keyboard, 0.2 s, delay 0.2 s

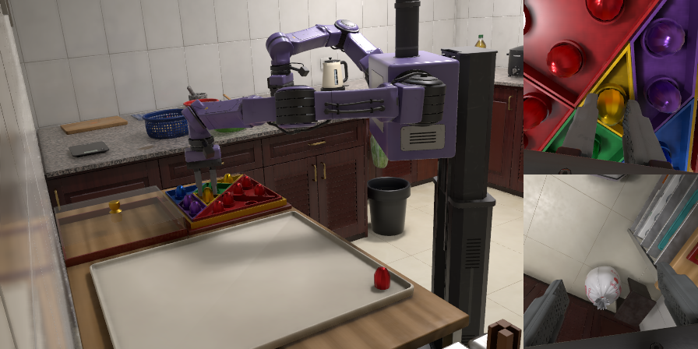R 50 302 1611, 0 100 0, -42 0 -91, 94. L -189 446 1279, 0 100 0, -99 0 -14, 29. Base. Camera 502, -2 31 95, 100 8 0

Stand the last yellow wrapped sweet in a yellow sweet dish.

L> f1 x4
